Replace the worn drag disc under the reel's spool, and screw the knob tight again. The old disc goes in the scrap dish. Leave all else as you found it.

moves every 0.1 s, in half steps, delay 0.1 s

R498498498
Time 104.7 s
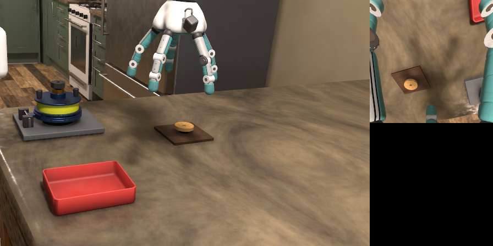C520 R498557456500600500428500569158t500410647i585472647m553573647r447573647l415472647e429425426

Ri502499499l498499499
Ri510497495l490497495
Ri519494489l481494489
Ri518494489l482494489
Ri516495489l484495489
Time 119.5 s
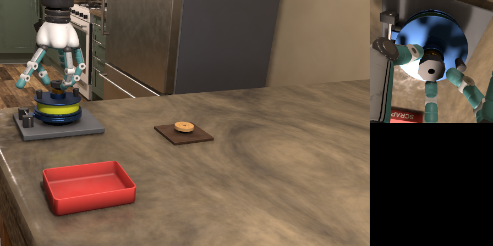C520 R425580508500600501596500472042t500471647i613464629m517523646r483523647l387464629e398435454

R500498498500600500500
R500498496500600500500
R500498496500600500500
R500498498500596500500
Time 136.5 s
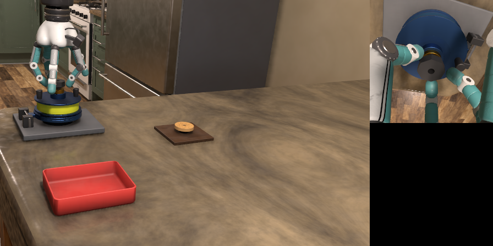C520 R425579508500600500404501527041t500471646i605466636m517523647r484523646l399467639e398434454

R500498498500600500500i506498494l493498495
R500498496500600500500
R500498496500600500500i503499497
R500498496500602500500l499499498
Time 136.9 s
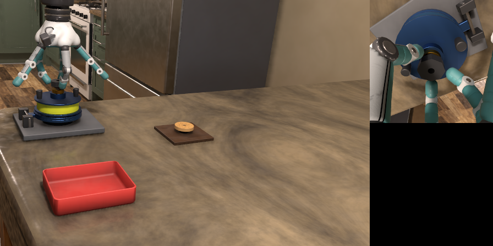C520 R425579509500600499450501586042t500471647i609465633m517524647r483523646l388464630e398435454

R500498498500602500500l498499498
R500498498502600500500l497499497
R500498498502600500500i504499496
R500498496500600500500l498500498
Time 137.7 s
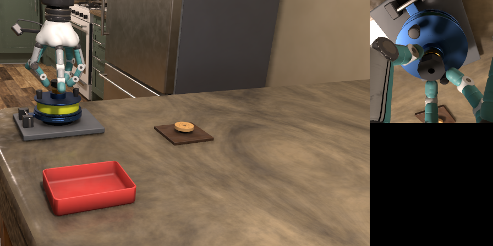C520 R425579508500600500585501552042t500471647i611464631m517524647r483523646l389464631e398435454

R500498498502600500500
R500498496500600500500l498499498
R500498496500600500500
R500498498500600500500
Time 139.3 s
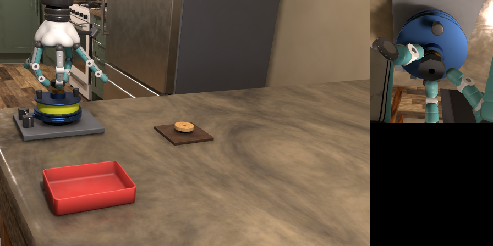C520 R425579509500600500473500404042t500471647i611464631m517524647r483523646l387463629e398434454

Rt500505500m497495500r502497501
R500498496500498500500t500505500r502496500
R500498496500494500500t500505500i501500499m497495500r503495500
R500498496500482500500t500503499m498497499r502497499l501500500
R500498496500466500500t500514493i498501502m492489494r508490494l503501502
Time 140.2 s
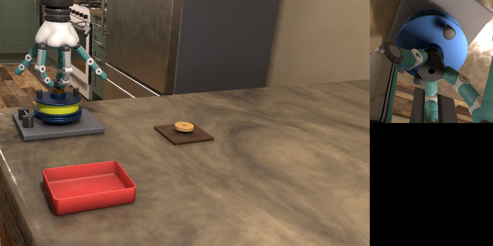C520 R425579509500600500515500401028t500478645i608465633m513518646r486518646l395466636e398434454

R500496498500400500500i495502504r515480485l502500501
R500496498500400500500i496501503
R500498498500400500500i496501503l498499499
R500496498500398500500i498501501m485479484r516480485
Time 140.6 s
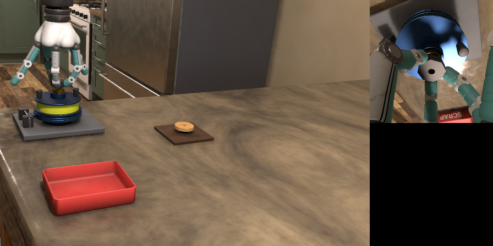C520 R425579509500600500578500438028t500479645i602467639m513518646r486518646l403468642e398434454

R500496498500398500500
R500498498500400500500
R500498498500400502500
R500496498500400502500t500527482m484479484
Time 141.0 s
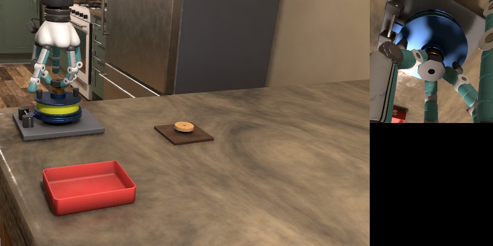C520 R425579509500600500599500511028t500479645i596469643m513517646r486518646l400467640e398434454

R500498498500400500500
R500498498500400500500
R500496498500400500500
R500498496500400500500
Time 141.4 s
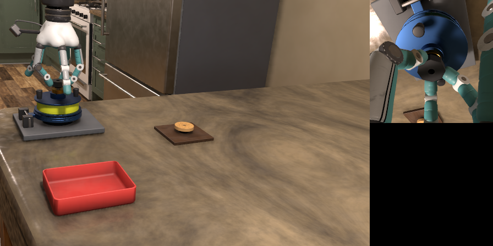C520 R425579509500600500564501577028t500479645i595469643m513517646r486518646l400467640e398435454

R500498498500398500500
R500498498500398500500
R500498498500400500500
R500498498500400500500
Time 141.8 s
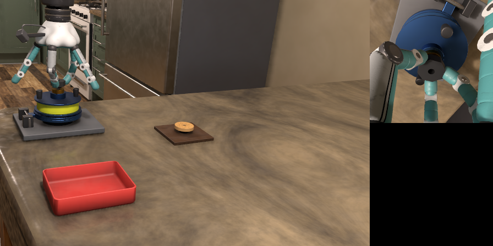C520 R425579509500600499491501600028t500479645i595469643m513517646r486518646l400467640e398435454

R500498498500400500500
R500498496500400500500
R500498496500400500500
R500498496500400500500
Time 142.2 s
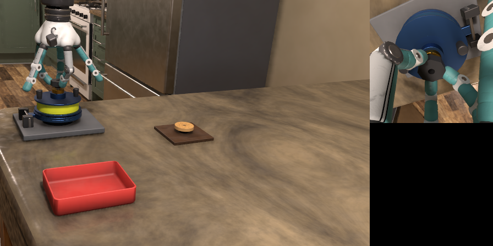C520 R425579509500600499419501558028t500479645i595469643m513517646r486518646l400467640e398435454

R500498496500400500500
R500498496500400500500
R500498496500398500500r517480484l501501500
R500498496500400500500
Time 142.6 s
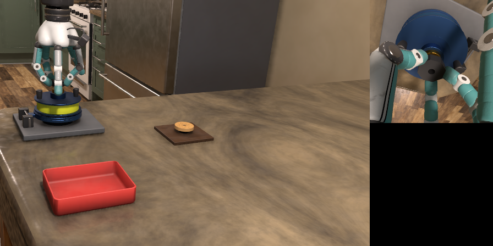C520 R425579509500600500400500495028t500479645i595469643m513517646r486518646l400467640e398435454

R500498496500412500500l502501501
R500498496500426500500l505502503
R500498496500444500500l506502504
R500498496500462500500
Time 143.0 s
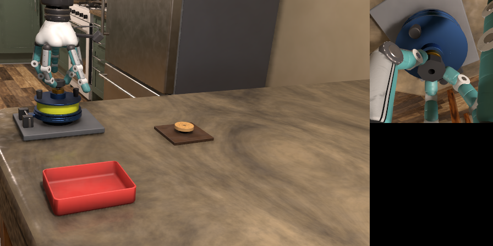C520 R425579509500600500426500433028t500479645i595469643m513517646r487518646l403469641e398434454

R500498496502482500500
hold
R500498496500500500500m483480484l499500499
hold
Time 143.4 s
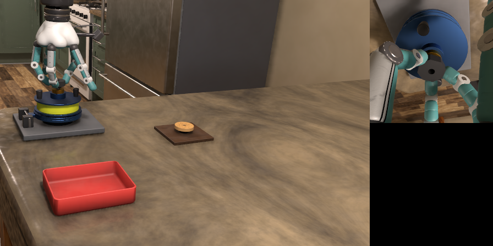C520 R425579509500600500439501421027t500479645i595469643m513517646r487518645l407470644e398434454

Rt500521487i504499497m487484488r513485489l499500499
Rt500507497i501499499m495494497r505494497l500500501
Rt500499500i501500500m501500500r500500501
R500498498500502500500r500501500
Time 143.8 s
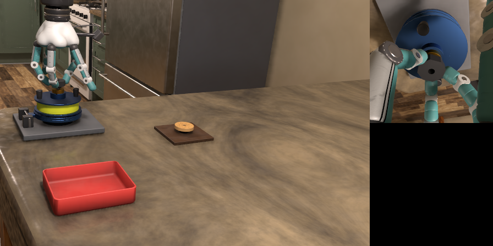C520 R425579508500600500439500421029t500478646i593470644m513518646r486518646l406470643e398434454

R500500498500506500500t500500499m500501499r500501499l501500500
R500500498500518500500t500500499m500501499r500501499l501500500
R500498496500534500500t500497500i504499498m502504500r498503500l499500499
R500498496500554500500t500496500i503499498m502505500r497503500l501500500
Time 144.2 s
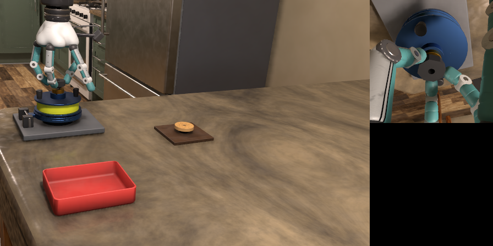C520 R425579509500600500431500428033t500476645i595470643m515519646r486520646l410471646e398435454

R500498498500574500500m502504500r498502500l498499499
R502498498502586500500i506497495m501502500r499501500l485495491
R502498498500590498500t500499501i509497494m501501501r499501501
R500498496500592500500t500499501i514495489l481494486
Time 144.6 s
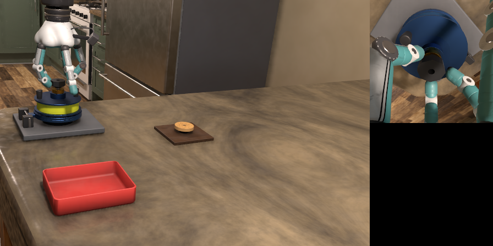C520 R425579508501600499401500486041t500472646i598468641m517523646r483522646l403469642e398435454

R498498498500594500500r499501501l488496491
R500498498500594500500t500499500i507498494
R500500498500594500500i504499497
R500500496500594500500i504499497l496499496
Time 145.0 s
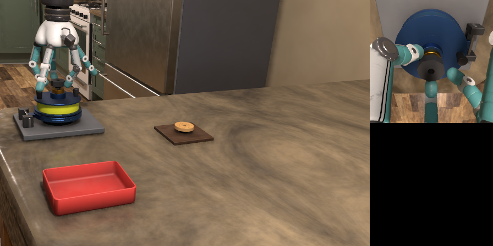C520 R425579509500600499412500548042t500471646i607465635m517524647r483523647l393465634e398435454

R500498496500592500500l496499496
R502496496500584500500i504498496
R502498498500574500500i503499497l495498495
R500498498500556500500
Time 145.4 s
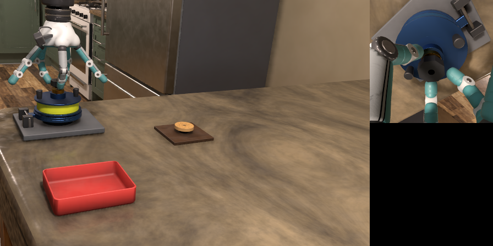C520 R425579508500600499461501592043t500470646i611464631m517524647r483523647l392465634e398435454

R500498498500536500500
R500498496502518500500l498499498
R500498496l498499498
R500498498500500500500
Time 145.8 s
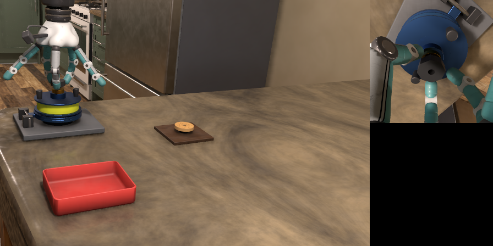C520 R425579508500600500484500599043t500470646i612464629m517524647r483523647l391465633e398435454

R500498498l496499496
Rt500501500m499498500r502498500
Rt500504500m497496500r503496500
Rm497496500r504496500
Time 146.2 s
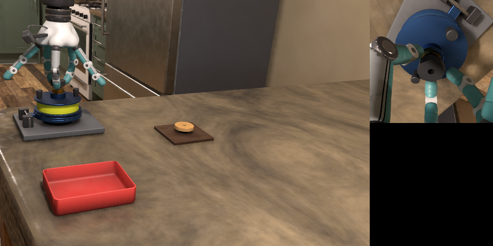C520 R425579509500600499484501599041t500471646i612464629m517523647r483523647l391465633e398435454

R500498496500498500500t500504500m497496500r503495500
R500498496500494500500t500504501m497496500r503496500
R500498496500482500500t500504500r501499499
R500498496500466500500t500507497i499500501m496494497r505493496l497499497
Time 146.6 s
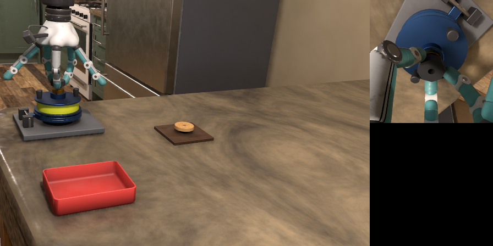C520 R425579509500600499480501598032t500476647i612464629m514519647r485519648l391465633e398435454

R500500496500444500500t500514492i494502505m492489493r510487492l501500500
R500498498500426500500t500514492m491488492r511486492l504501503
R500498498500416500500t500513492i494502505r510487492l505502504
R500496496502410500500t500516491i494502505m490487492r511486491l504501503
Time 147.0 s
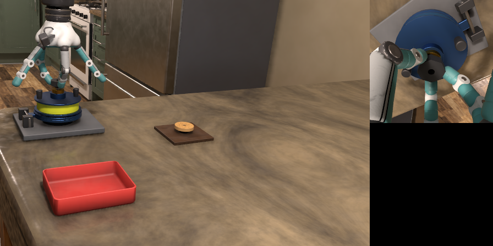C520 R425579509500600499438501578029t500477646i607465634m513518646r486518647l396466637e398435454

R500496496502406500500t500519489i494502505m489485490r513484489
R500496496500406500500t500523486i494502504m487483487r515481486l501500500
R500496496500406500500i494502504m486482487r515480486
R500496496500406500500t500523485i493502504
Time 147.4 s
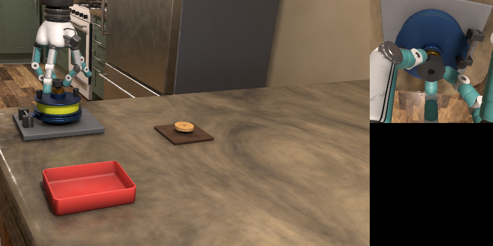C520 R425579509500600500402500518028t500478646i601468639m513517646r486518646l402468641e398435454

R500494496500406500500i493502504m486482487r515480486
R500494498500408500500t500524484i494502503m486482486r516480485
R500494498500416500500i495502503m485481485
R500494496500426500500t500525484i495501502r517478484
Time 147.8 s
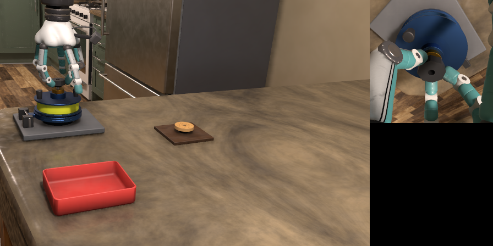C520 R425579509500600500414500450028t500479645i593470643m513517646r487518646l405469643e398434454

R500496496500444500500t500526483m483479483r517477482
R500496498502464500500t500526482m482479482r517476481
R500496498502482500500
Rt500524484i500501500m483481484r516478484l496499497
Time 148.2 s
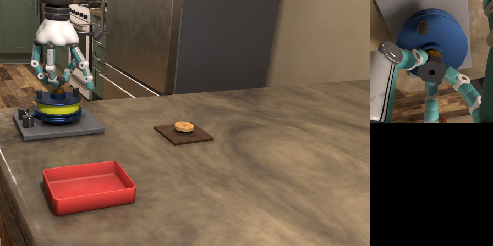C520 R425578509500600500439500421027t500479645i589471645m513517646r487518646l405469643e397434453

Rt500519489i499501501m486485489r514483488
R500498496500500500500
R500496496
R502488498i501500500
R506478502500502500500
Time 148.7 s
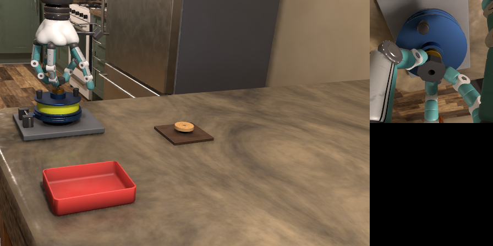C520 R425578508500600500439500421028t500478645i588472646m513517646r487518646l406469644e397434453

R518476516500508500500
R535480533500518500500
R553494553500538500500
R567506569500554500500
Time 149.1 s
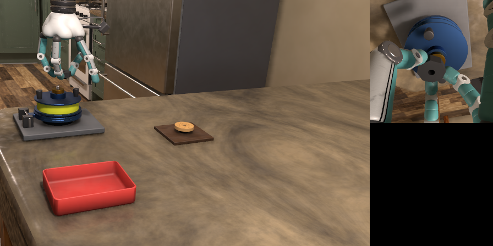C520 R429574513501600500433500425028t500478645i589471645m513517646r487518646l406469644e398434453

R572520573500560500500t500521487m485484487r514482487
R571530571500562500500t500524485m483482485r516479485
R567544567502564500500t500526483m481480483r517477483
R561556561502562498500t500528481m481479482r518476481
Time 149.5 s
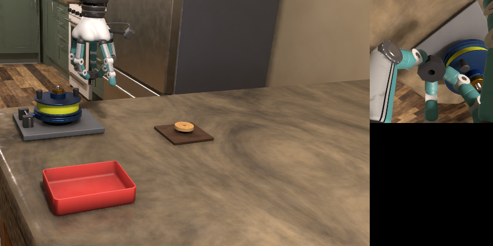C520 R445578529500600499408499461028t500478645i589471645m513517646r487518646l406469644e407446464

R549566549502560498500t500527481
R537572537502554500500m481479482
R524570523502540500500
R514562512502526498500t500527481m480478481r519476480
